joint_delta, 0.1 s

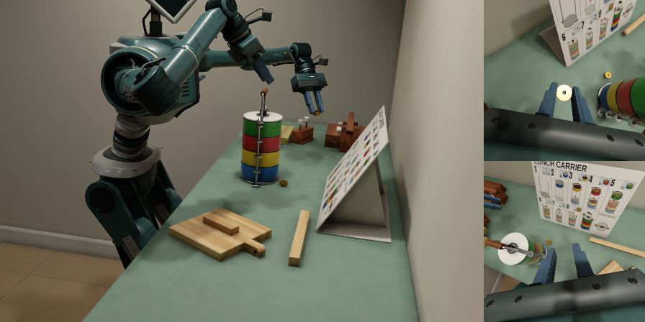R joints 99 60 -55 126 -83 93 39, 396 -184 357, 52 30 -80, 50 -87 0, 29. L joints 82 59 -72 108 -89 67 -3, 510 185 200, 36 -45 -82, -78 -63 0, 25. Torso joints 390. Base. Camera 602 -1523 590, -18 93 -32, 98 20 4

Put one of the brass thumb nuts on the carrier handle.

L513510527539572536433476 B500500500
